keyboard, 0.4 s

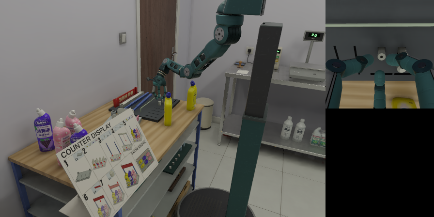R -10 636 1623, 1 100 -1, 82 0 57, 24, tips 0 -20 153, 18 10 152, -18 10 153. Base. Camera 718, 1 41 91, 100 -2 0

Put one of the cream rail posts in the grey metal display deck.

> d2 f5 w3 x1
